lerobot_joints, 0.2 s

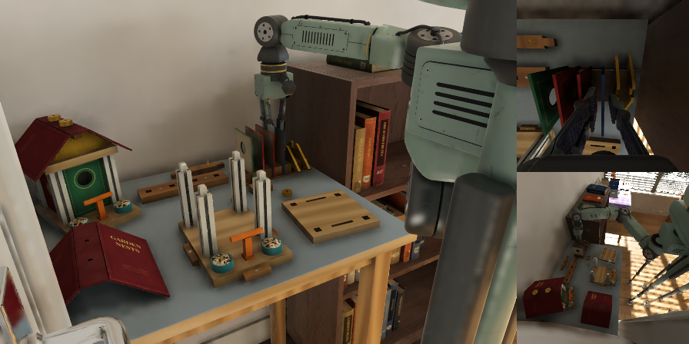R joints 48 107 -88 77 106 -95 31, 810 -79 114, 0 1 -100, 0 -100 -1, 19. Torso joints 594. Base. Camera -29 385 432, 82 -40 -41, -46 -89 -4
{"j1.pos": 47.8, "j2.pos": 106.7, "j3.pos": -88.4, "j4.pos": 77.1, "j5.pos": 106.3, "j6.pos": -95.0, "j7.pos": 30.5, "grip.pos": 16, "t1.pos": 594.2, "forward.pos": 0.0, "left.pos": 0.0, "turn_left.pos": 0.0}

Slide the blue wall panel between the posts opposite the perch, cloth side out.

{"j1.pos": 47.8, "j2.pos": 106.8, "j3.pos": -88.4, "j4.pos": 77.1, "j5.pos": 106.3, "j6.pos": -95.0, "j7.pos": 30.5, "grip.pos": 0, "t1.pos": 594.2, "forward.pos": 0.0, "left.pos": -0.1, "turn_left.pos": 0.0}
